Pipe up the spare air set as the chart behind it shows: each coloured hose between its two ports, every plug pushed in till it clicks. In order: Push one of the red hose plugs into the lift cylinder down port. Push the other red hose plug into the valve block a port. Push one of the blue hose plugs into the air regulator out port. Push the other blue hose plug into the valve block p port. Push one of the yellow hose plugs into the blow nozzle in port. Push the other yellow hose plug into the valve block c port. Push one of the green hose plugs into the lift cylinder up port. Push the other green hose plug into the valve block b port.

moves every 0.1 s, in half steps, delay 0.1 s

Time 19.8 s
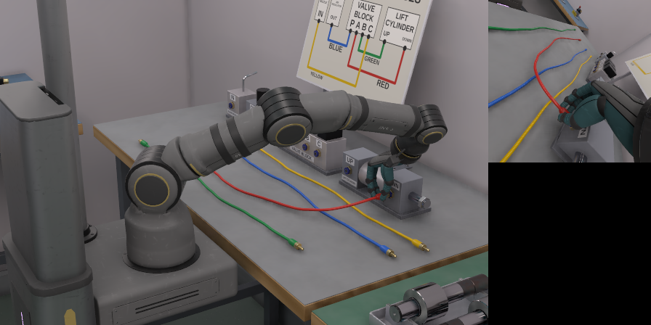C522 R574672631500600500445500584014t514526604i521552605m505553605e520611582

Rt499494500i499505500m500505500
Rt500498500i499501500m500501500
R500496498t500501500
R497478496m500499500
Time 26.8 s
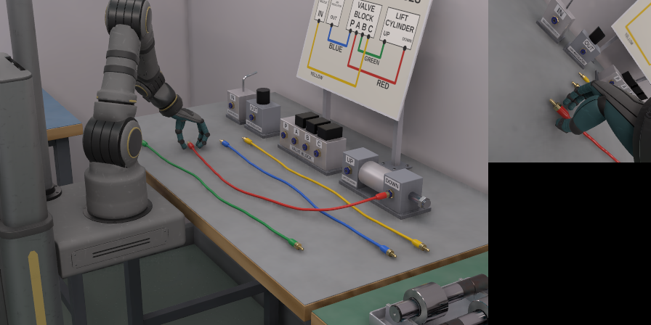C522 R466682733500600500594500533027t513520604i520559605m505560605e441582663

hold
Rt500502500i500498500m500498500
Rt500504500i500495500m500495500
hold
Rt500504500i500495500m500495500
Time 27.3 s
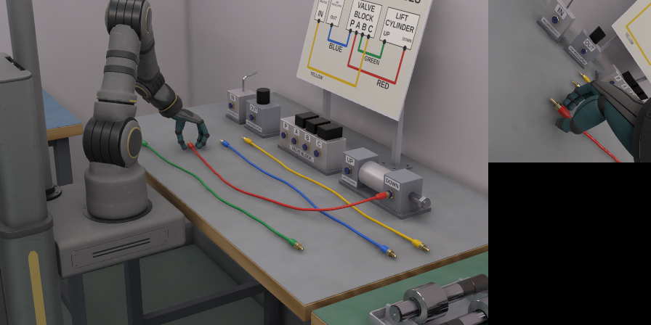C522 R466682733500600500594499533022t513522604i520556605m505557605e441582663

Rt500503500i500495500m500495500
Rt500503500i500495500m500495500
Rt500503500i500495500m500495500
Rt500504500i500495500m500495500
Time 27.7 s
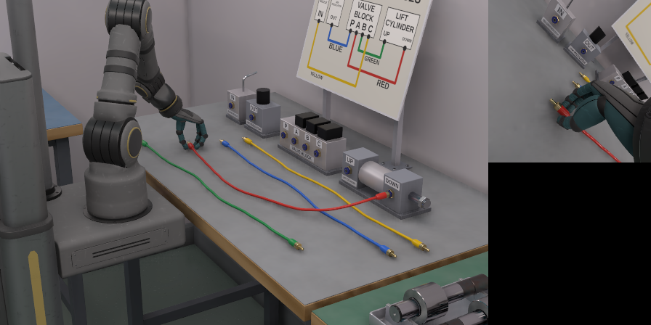C522 R466682733500600500594499533014t513525604i520552605m505552605e441582663

Rt500499500i500495500m500495500
Rt500504499i499498499m500498499
Rt501513496i498494498m500495497
Rt502523491i498492496m499492495
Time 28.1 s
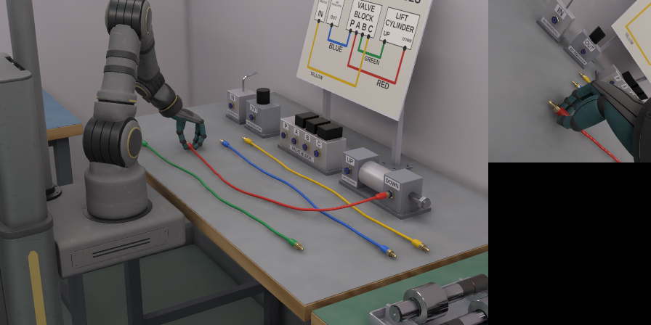C522 R466682733500600500594499533011t513525605i521548606m505548606e441582663

R502496498t503524490i498490496m499491495
R502482500t503524491i498488495m499489495
R504464499500502500500t503522491
R515452494500512502500
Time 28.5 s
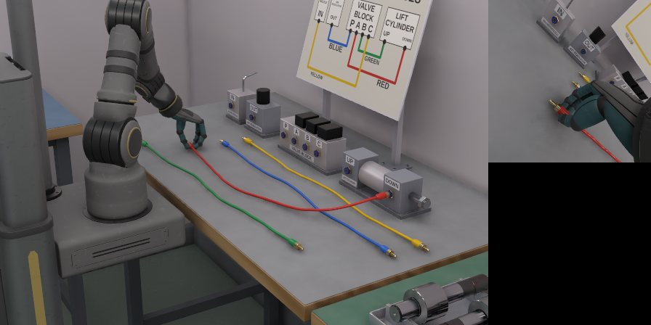C522 R466681733500600500594499533007t513528604i521548605m505548605e441582662

R528448487500524502500t503523490i497487495m500488494
R545458481500538502500
R558468475500550500500
R566478472500558500500
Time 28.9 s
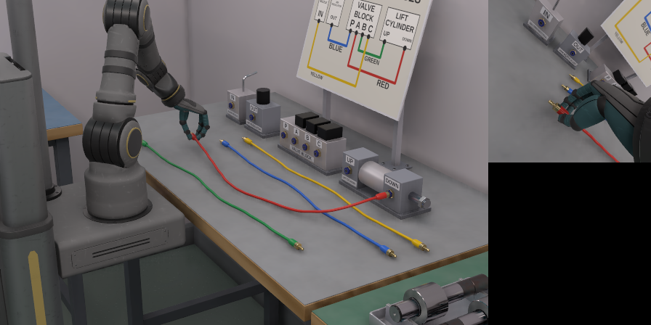C522 R469674731500600500597500524007t513528604i521547605m507548605e441581659

R570482469500562500500
R575486467500564500500
R575490465500564500500
R577494463500564500500
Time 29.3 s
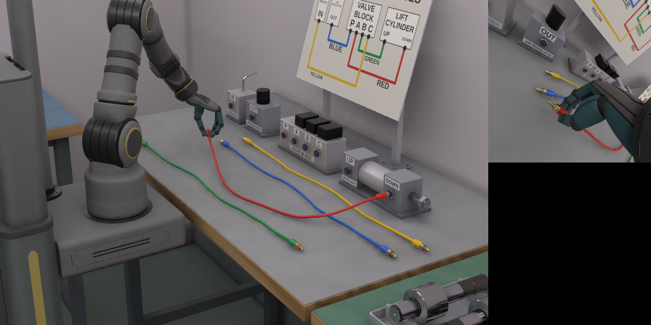C522 R481671726500600501599500488007t513528604i522547605m508548605e444582661

R577496461500566500500
R582498460500566500500
R579498462500564500500
R582498460498564500500
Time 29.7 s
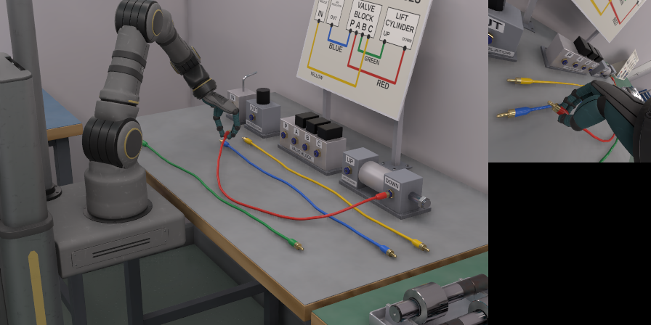C522 R493670721500600501589501454007t513528604i522547605m508548605e448585665

R579500462498564500500
R582500460500564500500
R584502460500564500500
R585502462500556500500
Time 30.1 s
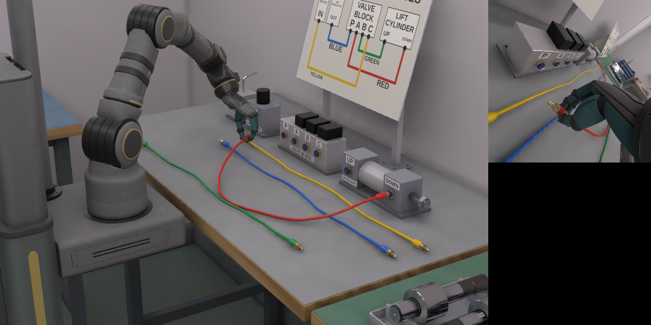C522 R506670715500600500568500426007t513528604i522547605m508548605e455590669

R587504465500548500500
R578504472500534500500
R566504476500522498500
R542504485
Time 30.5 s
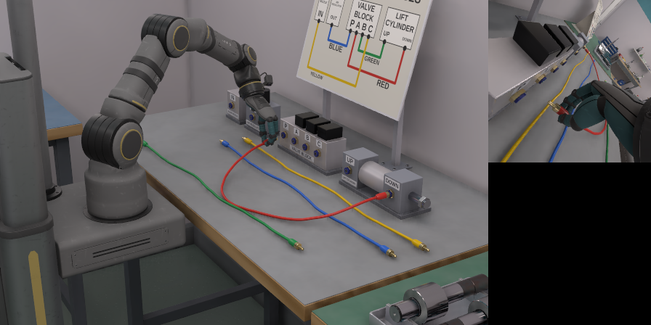C522 R517671710499600500549500413007t513528604i522547605m508548605e460595672

R523502491
hold
hold
hold
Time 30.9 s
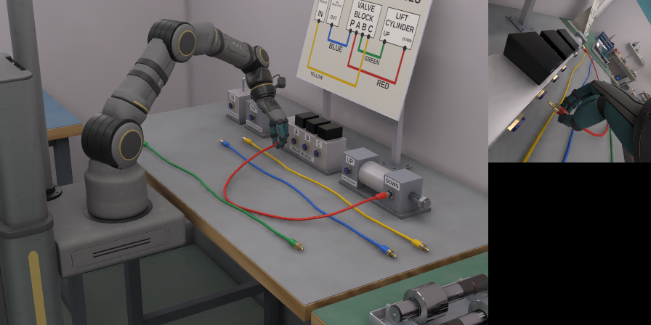C522 R522672708500600500544500410007t513528604i522547605m508548605e463597673

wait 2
R502498500500504502500
R506498503499512504500
R509500505497518506500
R511500505497516506500
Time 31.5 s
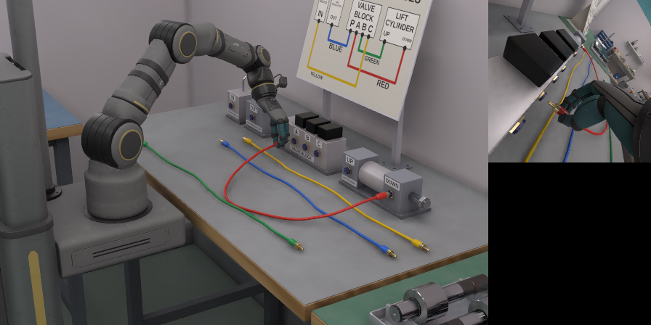C522 R523671709499600500542500409007t513528604i522547605m508548605e463598673

R511500505498512504500
R511500505500506502500
R512500503
R511498505
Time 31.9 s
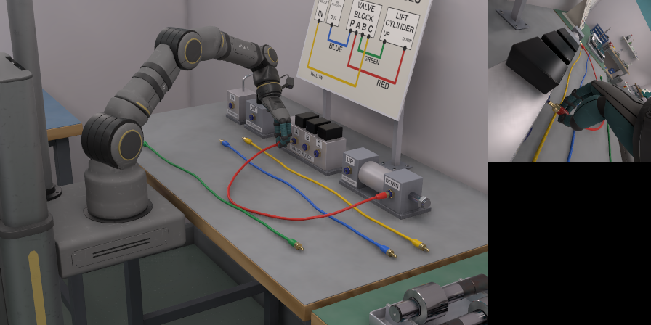C522 R524672710497600499536500407007t513528604i522547605m508548605e466602675

R512500503
R511498505
R512498503
hold
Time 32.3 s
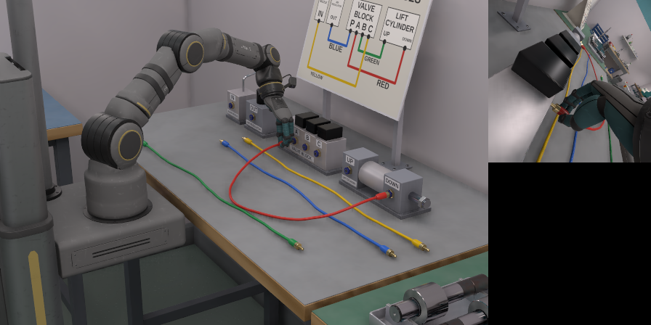C522 R526672710497600499535500406007t512528604i522547605m508548605e467605676

R500500498
hold
hold
hold
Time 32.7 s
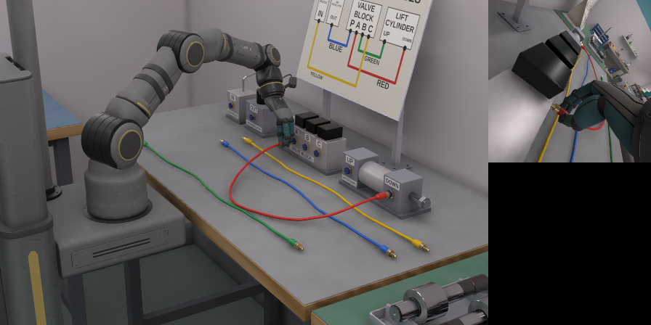C522 R526672710497600499535500406007t512528604i522547605m508548605e467604676

hold
hold
R504498502t506533482i495484492m496483490
R505498505t506537479i494481491m496480489
R509498509t507538478i495480490m496479488
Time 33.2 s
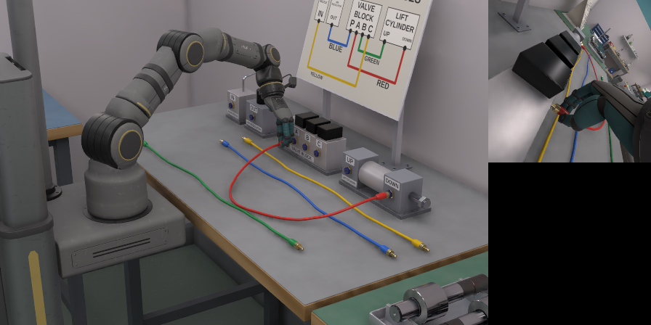C522 R526672711497600499535500407007t511529604i519547605m506548605e467604676

R511500509
R515500512t507538478i495479490
R516500514
R516500514
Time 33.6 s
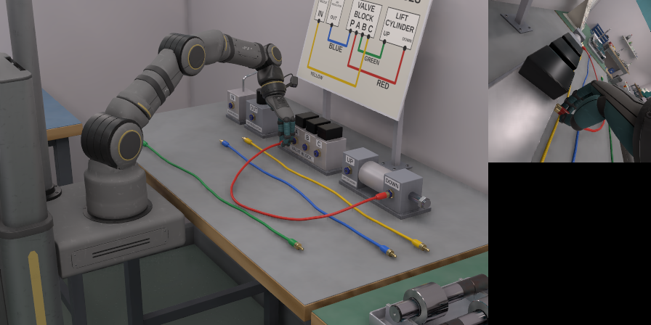C522 R527672712497600499535500406006t511529604i520548606m505549606e468606677

R516502516
R518502514
R521502513
R519500506
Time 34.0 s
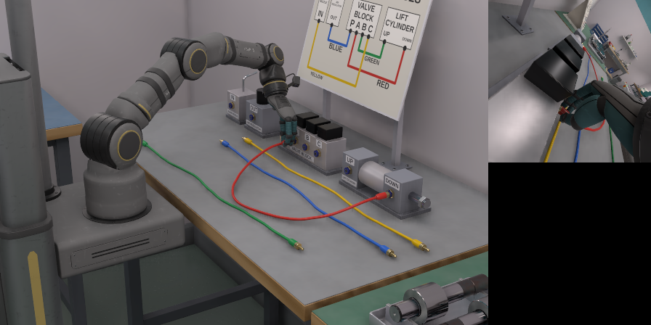C522 R528672713497600498535500406006t510530604i521548606m505550607e469610678

hold
R512500502
R504500499
R499500496
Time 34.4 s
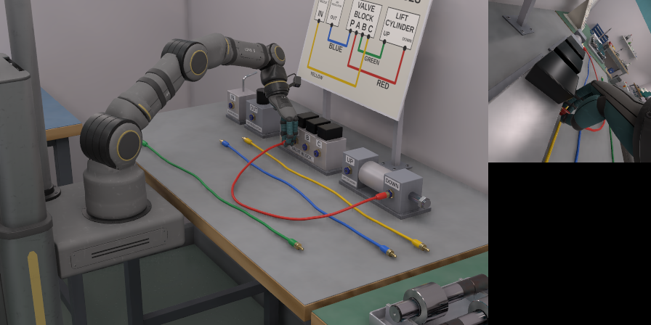C522 R528672712497600499535500406006t509530604i521548606m505550607e469610678

R495500493
hold
Rt508538478i493477489m498477486
hold
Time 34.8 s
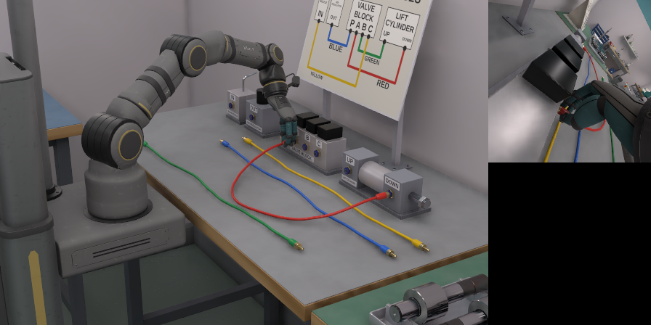C522 R528672712497600499535500406006t511530604i522548606m506549607e468607677

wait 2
Rm498478487
Rt505529486i495486494m499484491
Rt502508497i498500498m500499497
Rt502492500i500510499m501509498
Rt502490500i501511499m503511499
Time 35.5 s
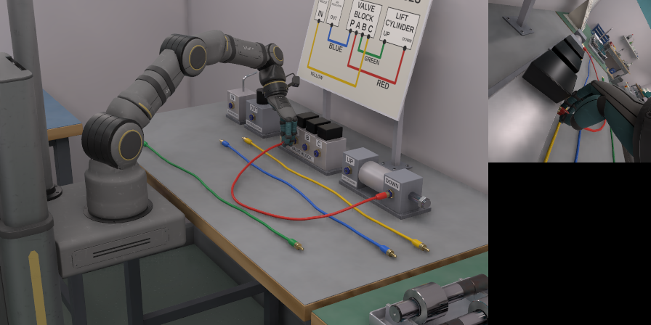C522 R528672712497600499536500407008t511529604i520549606m504550606e468607677

Rt502489500i500512499m501511499
Rt500493501i500506500m500505501
Rt500498500i500502500m500501500
R500496498i500499500
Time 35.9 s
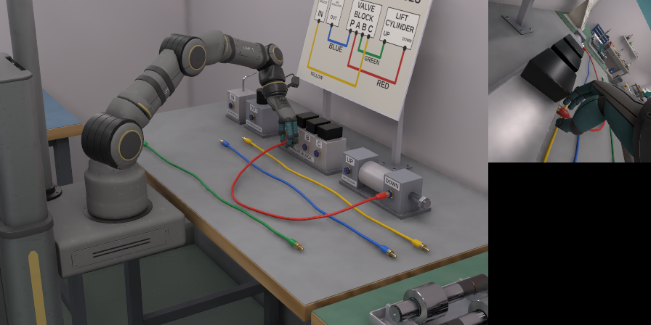C522 R528672712497600499536500407029t513519604i520560605m505560605e468607677

R495478495m500499500
R487458490500496500500t500501500
R466444480500482500500
R445444471500466500500
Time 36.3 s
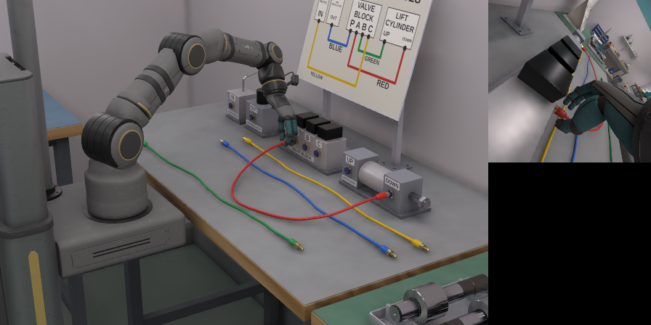C522 R527669711497600499536500407028t513519604i520559605m505560605e467605676

R431454475500446500500
R425468488502434502500
R428482511502424502500
R436490530502420500500
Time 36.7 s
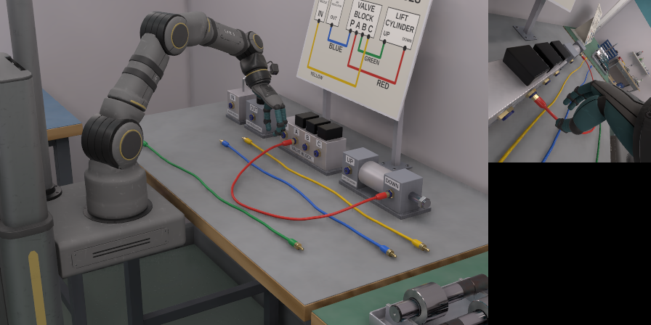C522 R516661708498600499561501421027t513520604i520559605m505559605e455588666

R442496547500418500500
R445498555500418500500
R446500560500418500500
R448500560502420500500
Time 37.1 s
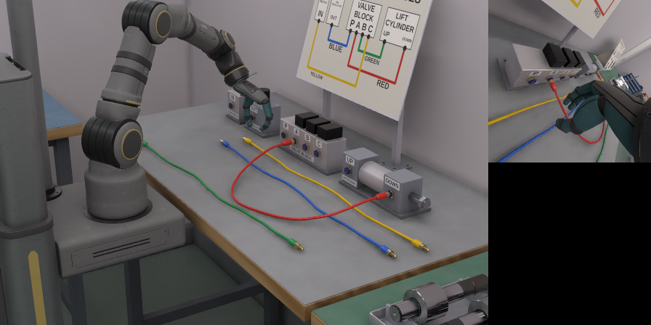C522 R508661714498600498586501449027t513520604i520559605m505559605e450584662

R448502560502420500500
R448506560502420500500
R448512562502418500500
R450518560504420501500
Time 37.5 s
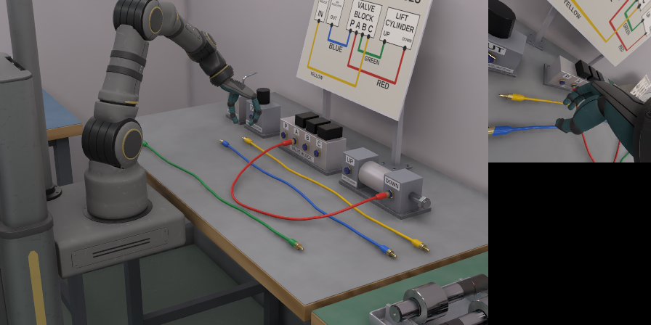C522 R499661725499600498600501496027t513520604i520559605m505559605e446581658

R453522556504424501500
R458524549504432499500
R465520540502446498500
R474516529502460500500
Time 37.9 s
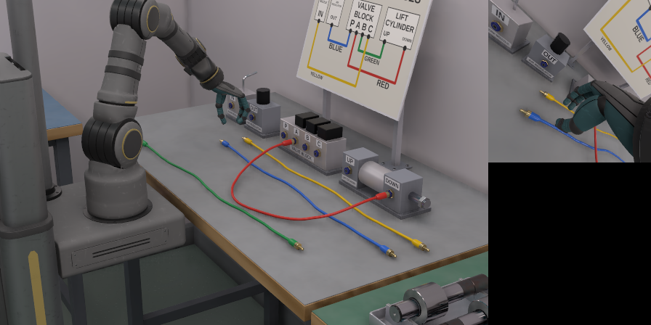C522 R492664733500600499595501531027t513520604i520559605m505559605e445580657

R486508518502476500500
hold
R498502502500494500500
R500500500
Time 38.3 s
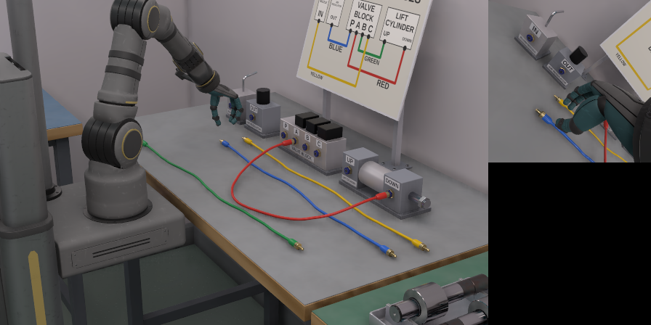C522 R489666737500600500588500548027t513520604i520559605m505559605e445581657

hold
hold
hold
R502518498
R502536496502498500500
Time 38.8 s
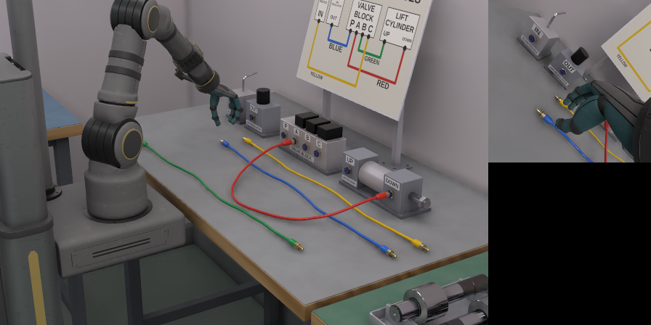C522 R489667737500600499587500549027t513520604i520559605m505559605e446581657

R505554495
R505560495502496502500
R504556497
R502550496
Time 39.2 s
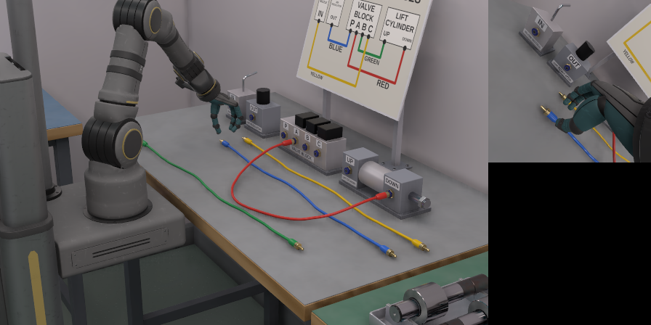C522 R489673737500600500587500550027t513520604i520559605m505559605e447582660

R500542498
R500534498
R502522498
R502512498
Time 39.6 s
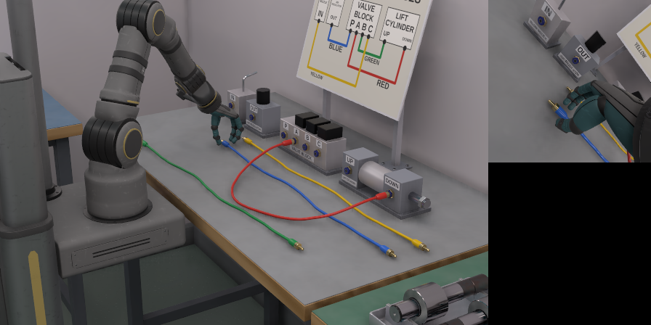C522 R489681736499600500586500550027t513520604i520559605m505559605e448584664

hold
hold
hold
Rt500502500i500498500m500497500
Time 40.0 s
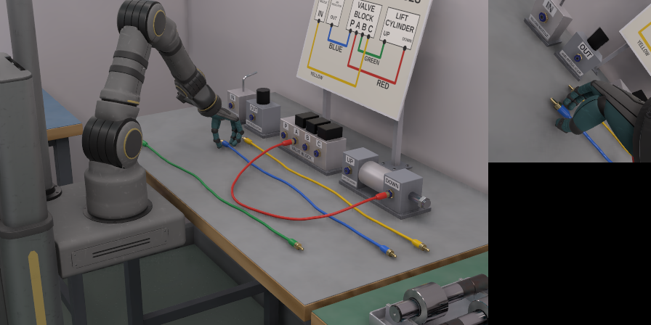C522 R489682736500600500586500550027t513520604i520559605m505559605e448584664

Rt500504500i500496500m500495500
hold
Rt500504500i500496500m500495500
Rt500504500i500496500m500495500
Ri500496500m500495500
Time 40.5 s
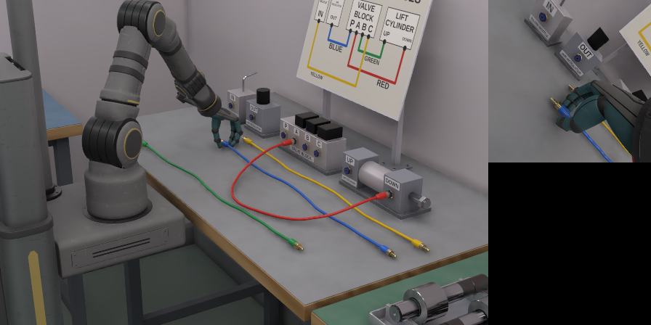C522 R489682736499600500586500550019t513523604i520555605m505554605e448584664

Rt500504500i500496500m500495500
Rt500504500i500496500m500495500
Rt500505500i500496500m500495500
Rt499500500i500496500m500500499
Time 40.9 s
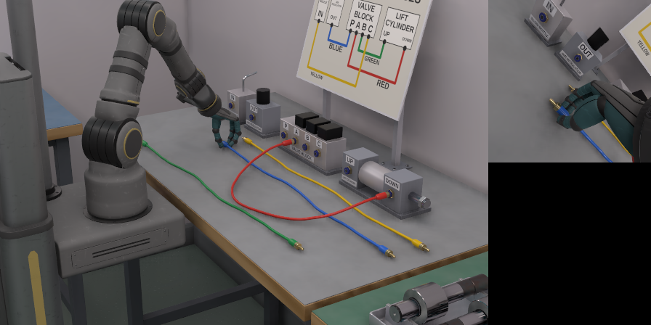C522 R489682736499600500586500550011t513526605i520550605m505549606e448584664

Rt500502499i499500500m500499499
Rt500511497i499496499m500495498
Rt502520493i498492497m499490496
Rt503525489i498489495m499488494
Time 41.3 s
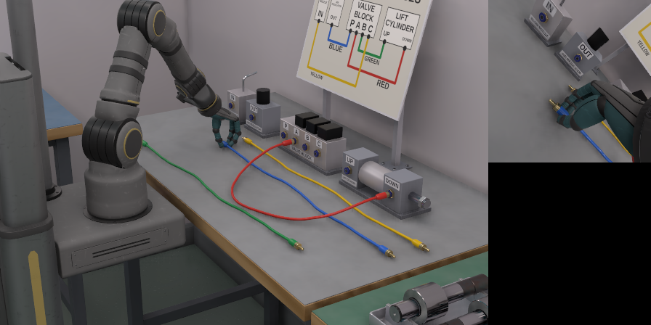C522 R489682736499600500586500550009t513527604i520549605m506548605e448584664

R502496500t503524490m499488494
R502480500i498489495m499488494
R502462500500504500500
R504456501500514500500t502523490
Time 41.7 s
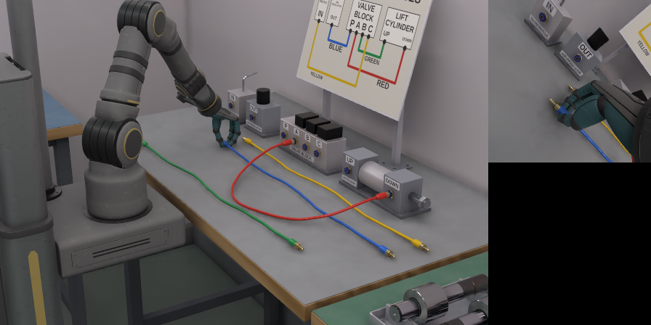C522 R489681736499600500586500550007t513528604i520549605m506548605e448584664

R506458503500528500500
R507468505500544500500
R509474507500554500500
R509482507500562500500
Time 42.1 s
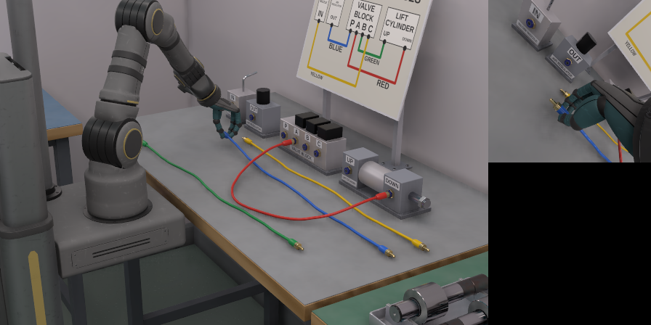C522 R490675737500600500592500540007t513528604i520549605m506548605e447583662

R511486507500566500500
R511488507500568500500e511530542
R511490507500568500500
R511490509498568500500
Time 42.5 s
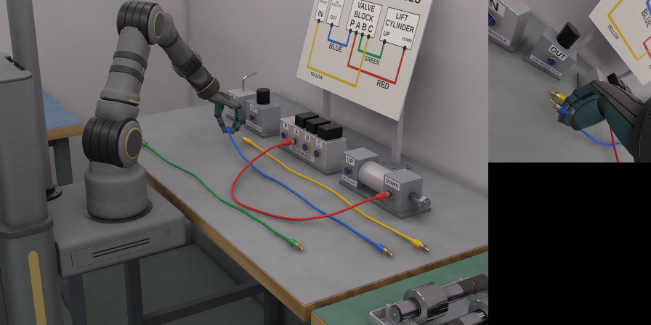C522 R491672738500600501600500502007t513528604i520549605m506548605e448588669

R511492509498566500500
R511492509498566500500
R511492507500566500500
R511492507500562500500
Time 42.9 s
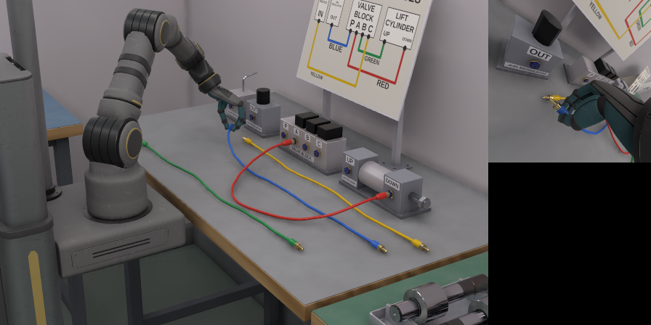C522 R493671740500600500596500471007t513528604i520549605m506548605e449593675

R509494505500556500500
R507494505500546500500
R506496503500534500500
R504496501500520500500
